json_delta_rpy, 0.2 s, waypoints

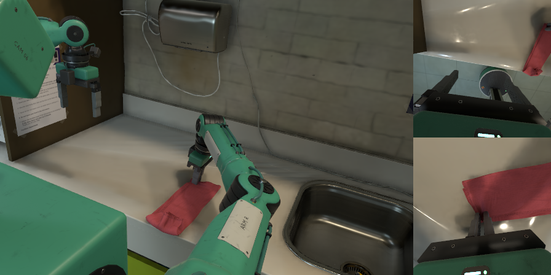R 770 54 19, 4 17 -98, -100 3 -4, 8. L 572 343 262, 0 0 -100, 0 -100 0, 110. Camera -79 -339 606, 83 36 -42, 43 -90 8

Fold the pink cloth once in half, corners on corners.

{"right": {"position": {"x": -0.5, "y": 0.3, "z": -3.2}, "rotation": {"roll": 0.3, "pitch": 0.4, "yaw": 0.0}, "grip": 0.05}, "left": {"position": {"x": 0.3, "y": 0.0, "z": -0.1}, "rotation": {"roll": 0.1, "pitch": 0.0, "yaw": 0.0}}}
